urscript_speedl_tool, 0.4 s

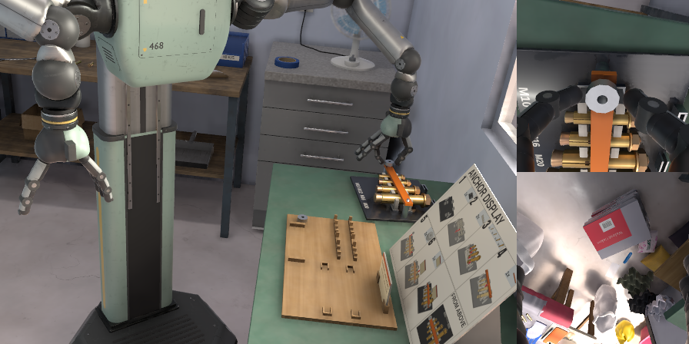R -317 540 936, 0 100 0, 82 0 57, 126, tips 0 -75 145, 23 74 147, 0 74 147, -23 74 147. L 466 707 1601, 0 100 0, 100 0 0, 32, tips 0 26 145, 23 -98 133, 0 -24 147, -23 -100 131. Camera 788, 4 44 90, 100 -8 0

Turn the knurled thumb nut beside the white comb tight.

speedl(in_tool([0.000, 0.000, 0.000, 0.00, 0.00, 0.00]), a=5) # right
rq_move(0) # right
set_thumb([0.000, 0.000, 0.000]) # right
set_index([0.000, 0.000, 0.000]) # right
set_middle([0.000, 0.000, 0.000]) # right
set_ring([0.000, 0.000, 0.000]) # right
speedl(in_tool([0.000, 0.000, 0.000, 0.01, -0.01, -2.05]), a=5) # left
rq_move(190) # left
set_thumb([0.000, 0.000, 0.000]) # left
set_index([0.000, -0.005, -0.003]) # left
set_middle([0.000, 0.000, 0.000]) # left
set_ring([0.000, 0.000, 0.000]) # left
